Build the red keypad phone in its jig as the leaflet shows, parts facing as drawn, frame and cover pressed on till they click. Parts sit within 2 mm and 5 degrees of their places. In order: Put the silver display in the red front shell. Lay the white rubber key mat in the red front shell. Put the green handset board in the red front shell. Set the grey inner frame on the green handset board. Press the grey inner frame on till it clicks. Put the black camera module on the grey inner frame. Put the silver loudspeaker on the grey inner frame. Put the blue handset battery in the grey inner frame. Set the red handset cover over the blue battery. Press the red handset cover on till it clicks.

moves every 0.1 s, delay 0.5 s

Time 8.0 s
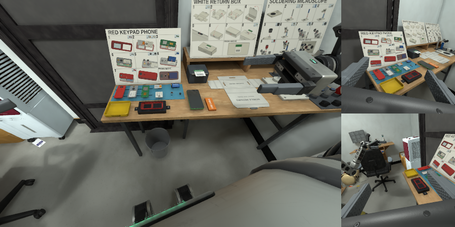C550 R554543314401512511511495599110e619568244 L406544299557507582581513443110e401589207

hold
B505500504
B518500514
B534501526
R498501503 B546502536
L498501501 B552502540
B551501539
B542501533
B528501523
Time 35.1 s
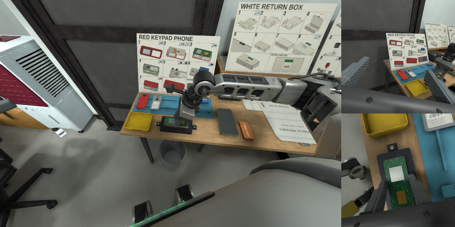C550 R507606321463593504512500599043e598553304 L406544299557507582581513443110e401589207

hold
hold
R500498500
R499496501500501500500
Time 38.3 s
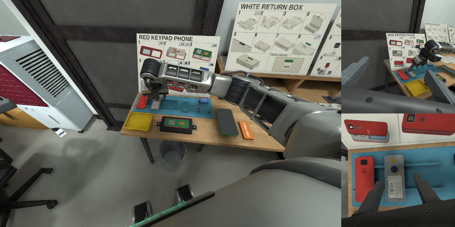C550 R486603357500591542600499502060e555560317 L406544299557507582581513443110e401589207

R500501500
R500507500
R499513500499500500500
R499513500
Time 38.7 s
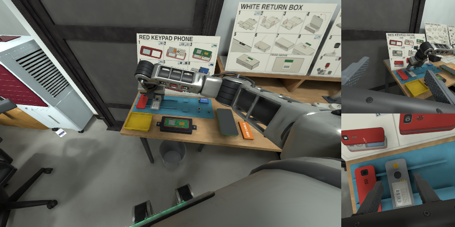C550 R484605360505590542599500489060e550560317 L406544299557507582581513443110e401589207

R500510500500500500492
R500506500
R500503500
hold
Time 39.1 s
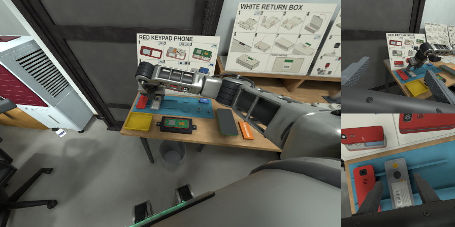C550 R484607360505591542599500489060e550561317 L406544299557507582581513443110e401589207

R500501500
R500501500500500500496
hold
R500500500500500500497
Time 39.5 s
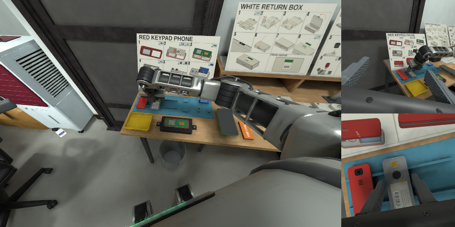C550 R484611360505591542599500489052e550563316 L406544299557507582581513443110e401589207

hold
R500499500500500500497
hold
hold
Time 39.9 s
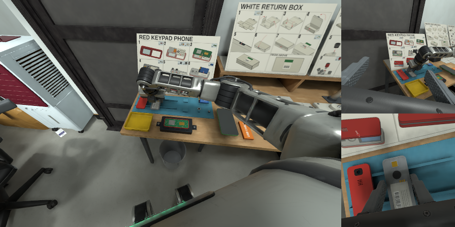C550 R484611360505591542599500489048e550563316 L406544299557507582581513443110e401589207

R500500500
hold
R500499500
R501493499500499500500
R502485497500497500500
R504482493500491500500
R507483488500484500500
R510487486499482500500
R510491485499482500500
R509494485500481500500
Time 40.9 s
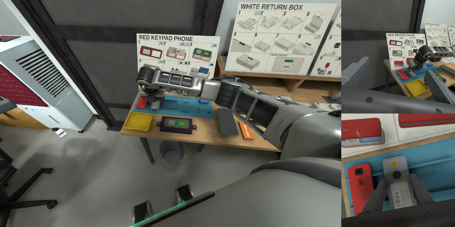C550 R484610360505591542599500490047e550562316 L406544299557507582581513443110e401589207

R509495485500481500500
R509496485500482500500
R509497485500482500500
R509498485500481500500
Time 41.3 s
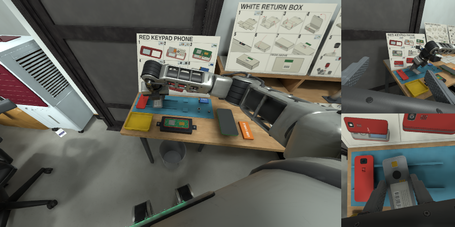C550 R486603355496591542600500509047e559560317 L406544299557507582581513443110e401589207

R509498484499481501500
R510499484499482501500
R510499484500482500500
R509500484500482500500
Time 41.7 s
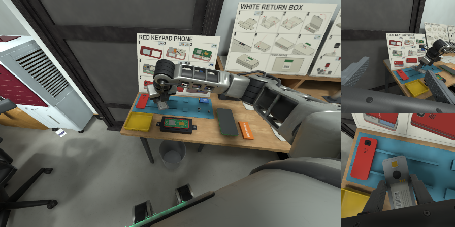C550 R490600348485591539593500537047e570559316 L406544299557507582581513443110e401589207

R509500484500482500500
R510500484500481500500
R510501484500481500500
R510502484500482500500
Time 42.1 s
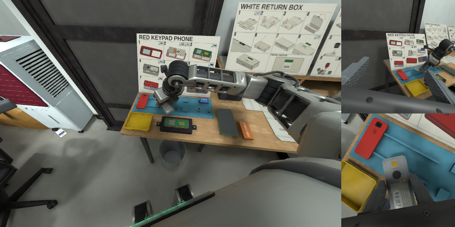C550 R495599342473591533579501561047e580557313 L406544299557507582581513443110e401589207

R510503484499482500500
R511503484499482500500
R511504484500482500500
R510507484500482500500e515494492
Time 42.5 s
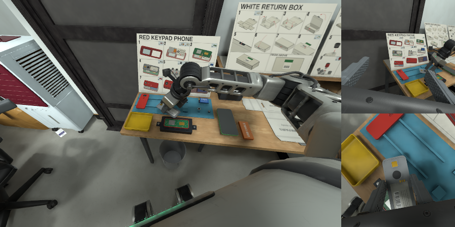C550 R499599334465590525559500581047e589555310 L406544299557507582581513443110e401589207

R509509485500483500500
R506510491500489500500
R503510496
hold
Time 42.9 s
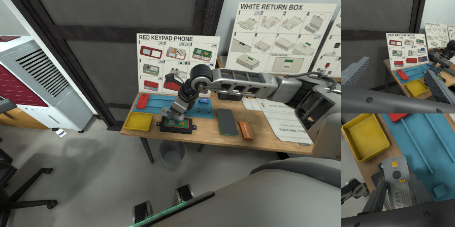C550 R503600327460591514535501594047e596554306 L406544299557507582581513443110e401589207

R500502500
hold
hold
R500503500499499500500
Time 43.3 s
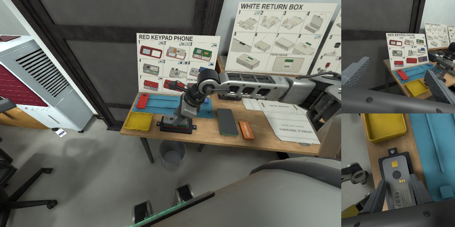C550 R507604322457590505512500599047e601552303 L406544299557507582581513443110e401589207

R500506501499499499500
R500506501
R500503500
R500501500
hold
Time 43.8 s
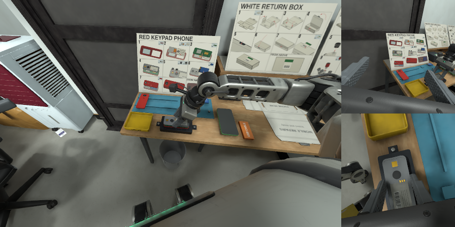C550 R507605321458590505512500599047e601552302 L406544299557507582581513443110e401589207

hold
R500500500500500500505
hold
hold
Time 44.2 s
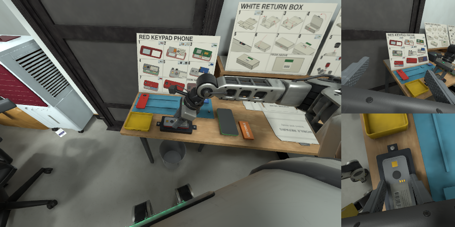C550 R507607322458591503511501599047e600553303 L406544299557507582581513443110e401589207

hold
R500499500
R499496500
R499495500500500500480
hold
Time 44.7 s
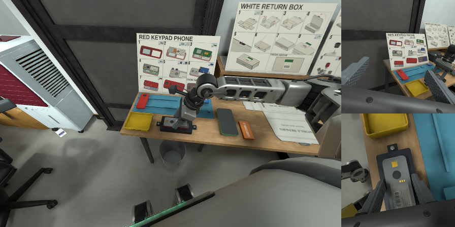C550 R507607322458591504511501599052e600553303 L406544299557507582581513443110e401589207

R500499500
hold
R500501500
R500505500
R500507500
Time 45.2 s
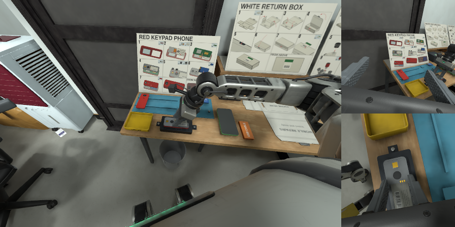C550 R507606322458591504511501599032e600553303 L406544299557507582581513443110e401589207

R500507500
R500510500
R500513500
R500514500
hold
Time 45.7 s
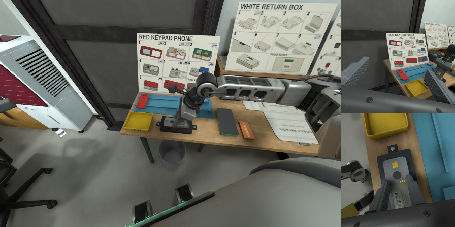C550 R507607322458591504511501599032e600553303 L406544299557507582581513443110e401589207

R500513500
hold
hold
R503500502
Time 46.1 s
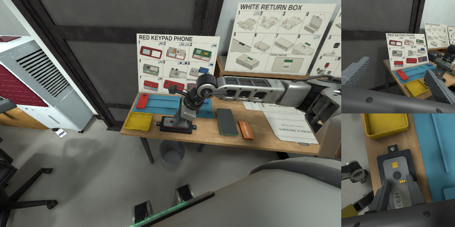C550 R507607322458590504511500599032e600554303 L406544299557507582581513443110e401589208

R509488504
R523483511
R536484517500501500497
R543491521500501499500
R544496521500501499500
R544499521500501499500
R544501521
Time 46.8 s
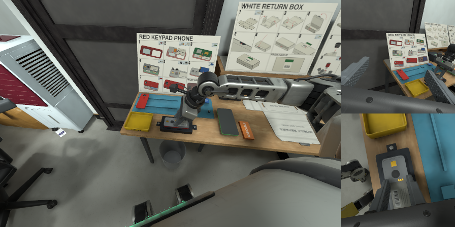C550 R509605322458591503511501599032e601552302 L406544299557507582581513443110e401589207

R543504521501501499500
R540507519
R530510514500501499500
R518511509
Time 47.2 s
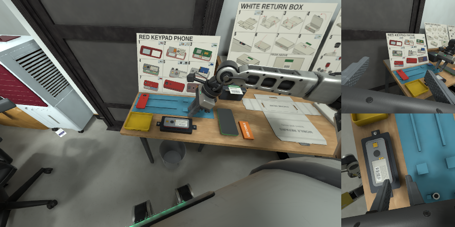C550 R526601330459591504512501599029e612545294 L406544299557507582581513443110e401589207

R509507504
hold
hold
hold
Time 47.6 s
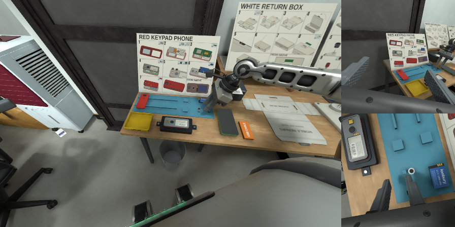C550 R544602339460592505513500599029e617541287 L406544299557507582581513443110e401589207

hold
R499507500501499500497
R499514499501497501496
R500514499500498501497
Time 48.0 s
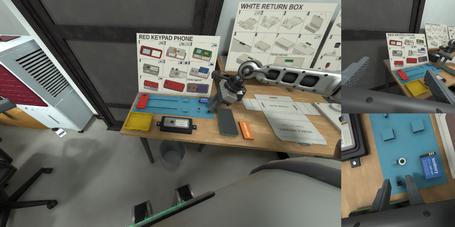C550 R550605342461592505514500599029e618540286 L406544299557507582581513443110e401589207

R500510500
R500506500501500500497
R500504500
R500502500500500500497
hold
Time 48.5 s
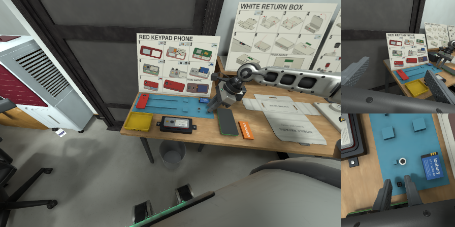C550 R549608342460592505512499599025e618541286 L406544299557507582581513443110e401589207

R500500500500500500497
hold
R500500500500500500497
hold
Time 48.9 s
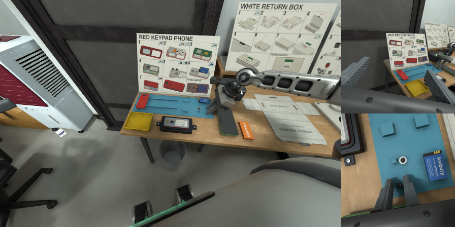C550 R549611341460591506512499599020e617542286 L406544299557507582581513443110e401589207

R500500500500500500497
hold
hold
hold
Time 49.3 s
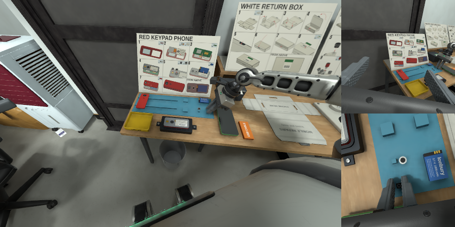C550 R549611342460591506512499599014e617542286 L406544299557507582581513443110e401589207

hold
R499493499500500500496
R496486498500500500508
R486480495
R474478491
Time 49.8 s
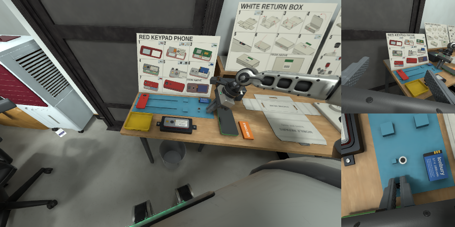C550 R549611342460591506512499599009e617542286 L406544299557507582581513443110e401589207

R463481487e490503514
R456487484499500499500e487504519
R454492483e481509523
R454495484
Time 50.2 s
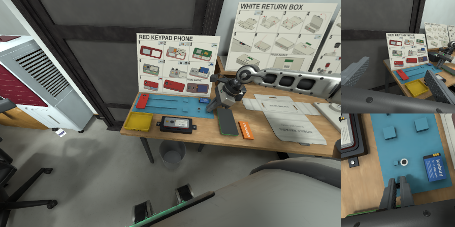C550 R548607341460591506512499599009e618541286 L406544299557507582581513443110e401589207

R453497484
R453499483
R453502483
R456505484
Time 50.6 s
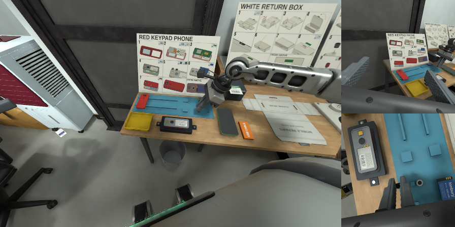C550 R531600335461592505512500599010e614542291 L406544299557507582581513443110e401589207

R464508487
R475510491
R487510496
R496509498
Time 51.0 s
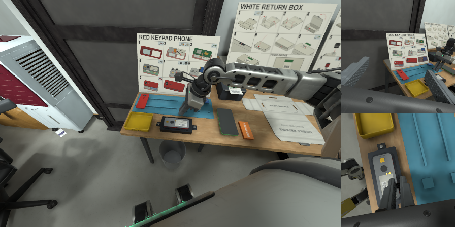C550 R511599328461592505512500599010e603549302 L406544299557507582581513443110e401589207

hold
R501502500
hold
hold
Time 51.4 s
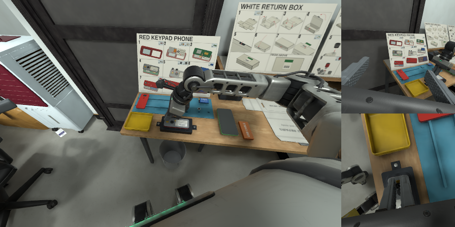C550 R497603323461592505512500599010e591555309 L406544299557507582581513443110e401589207

R500503501499500500500
R500505501
R500505500499500501500
R500504500
hold
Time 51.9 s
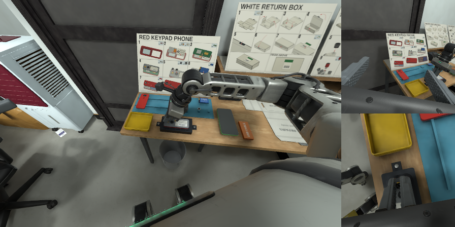C550 R497605323460592505512500599010e590556309 L406544299557507582581513443110e401589207

hold
hold
R499500500501500499500
R499500500502500498500
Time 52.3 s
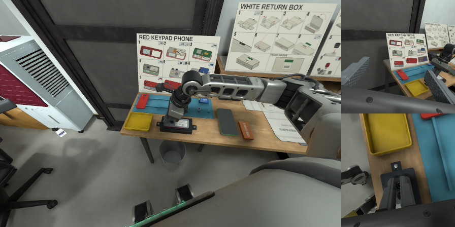C550 R497606323460592504512501599010e590557309 L406544299557507582581513443110e401589207

hold
hold
R500500500500500500510
R500500500500500500506
hold
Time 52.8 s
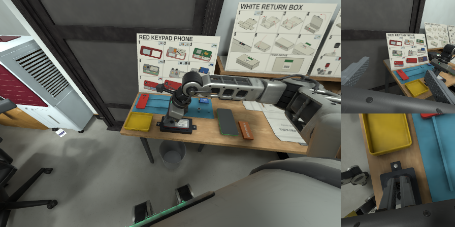C550 R497607323460592504512501599010e590557309 L406544299557507582581513443110e401589207

hold
hold
R500498500
R501496500
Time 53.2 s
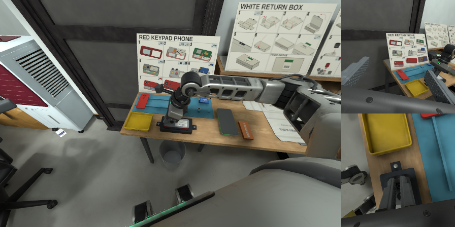C550 R497607323461592505512499599012e589557309 L406544299557507582581513443110e401589207

R508490505500505500503
R516485510500512500504
R522487514500516500500e517487494
R525493516500518500500
R526496517500518500500
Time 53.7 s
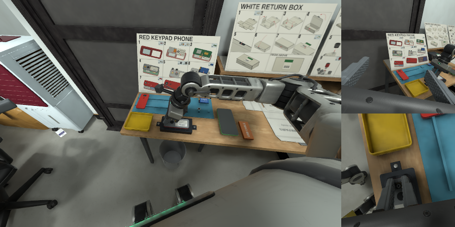C550 R497607323461592505512499599016e589557309 L406544299557507582581513443110e401589207

R526498516500518500504
R526499517500519500500
R526500517500519500503
R526501516500519500500
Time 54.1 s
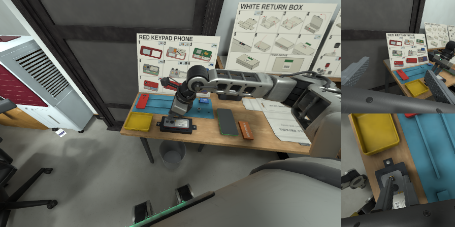C550 R503601327462592511526499596020e594553307 L406544299557507582581513443110e401589207

R527501516500519500500
R527502516500518500500
R527503516500518500500
R527505516500519500500
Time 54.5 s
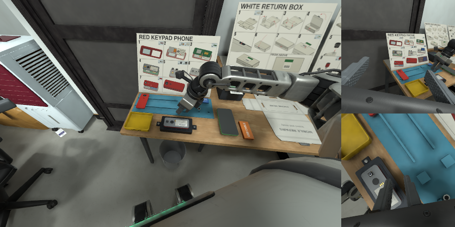C550 R514600334467592521552499585024e602550303 L406544299557507582581513443110e401589207

R526506516500518500500
R522509514500516500500
R518511510500512500500
R510507505501507500500
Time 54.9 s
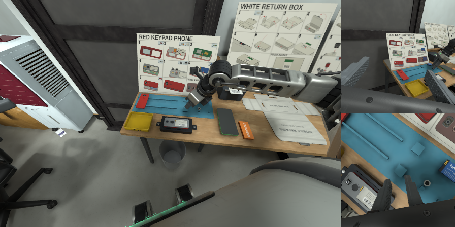C550 R526601341474592529574500567027e607548298 L406544299557507582581513443110e401589207

hold
R500500500500500499500
hold
hold
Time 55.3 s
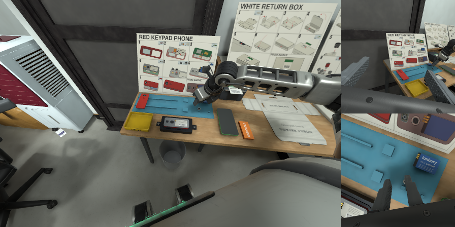C550 R537603348482592535589500545027e610547295 L406544299557507582581513443110e401589207

R499509500500500501500
R499517500499500501500
R500518499
R500512500500500500494
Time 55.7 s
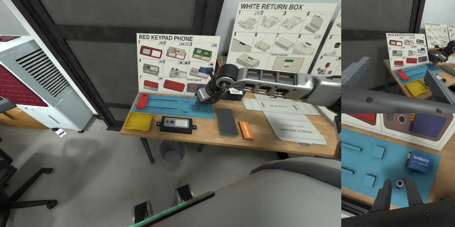C550 R539605349485592537592500540027e611547294 L406544299557507582581513443110e401589207

R500508500
R500505500
hold
hold
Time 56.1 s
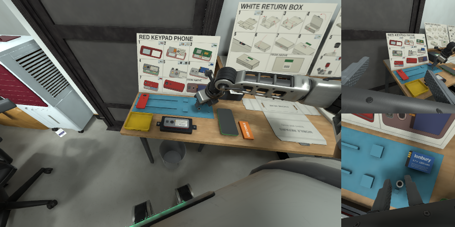C550 R539609349484592536592500540027e610548294 L406544299557507582581513443110e401589207

R500500500500500500496
hold
R500500500500500500497
hold
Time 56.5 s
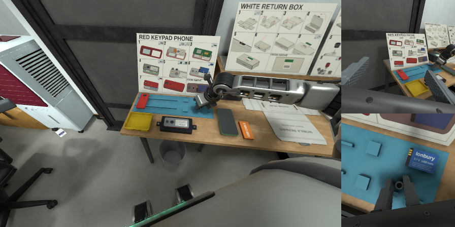C550 R539613349484592536592500540021e610550294 L406544299557507582581513443110e401589207

hold
hold
R500494500
R499488499500499500500
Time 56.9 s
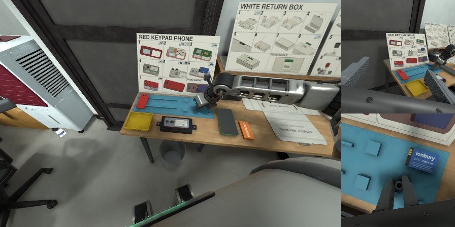C550 R539613349484592536592500540017e610550294 L406544299557507582581513443110e401589207

R493479495500495500500
R484474490500490501500e500491503
R476477484500486500500e497494506
R471483479500483500500e493499508
R469489478500481500500e492502509
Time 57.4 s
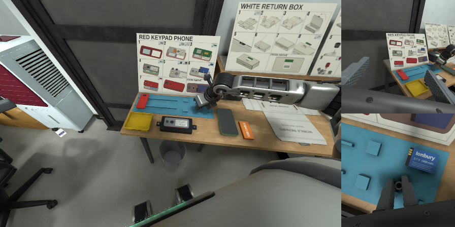C550 R539612349484592536592500540015e610550294 L406544299557507582581513443110e401589207

R468493478500480500500
R468497477500481500500
R469498477500481500500
R469500477500481501500
